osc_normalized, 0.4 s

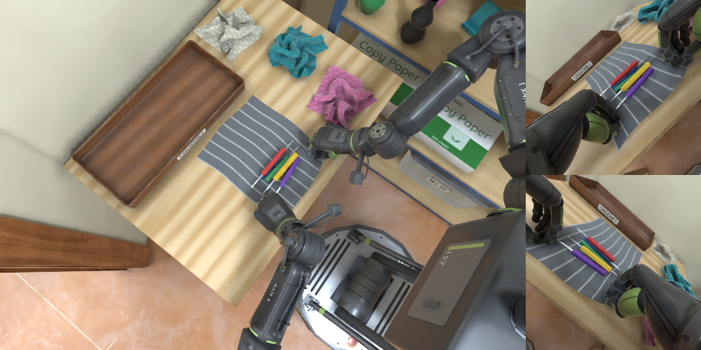R 418 -156 13, 2 9 -100, 99 14 3, 0, tips 15 49 119, 21 57 124, 4 55 123, -12 55 122, -27 57 109. L 424 32 14, 1 -8 -100, -97 26 -3, 1, tips 15 -41 123, 21 -57 125, 4 -56 124, -13 -58 122, -27 -60 110. Base. Camera 375 176 933, 14 -21 -97, -81 -59 1

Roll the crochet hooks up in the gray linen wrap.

[0.009, 0.000, -0.004, 0.000, 0.000, 0.000, 1.00, 0.011, 0.056, -0.033, 0.000, -0.041, -0.022, 0.000, -0.021, -0.010, 0.000, -0.010, 0.000, -0.001, -0.010, 0.000, 0.009, -0.006, 0.001, 0.000, 0.000, 0.000, 1.00, 0.031, -0.206, -0.100, -0.011, 0.102, -0.043, 0.001, 0.047, -0.024, 0.000, 0.026, 0.000, 0.000, 0.025, 0.000, 0.000, 0.000, 0.000]
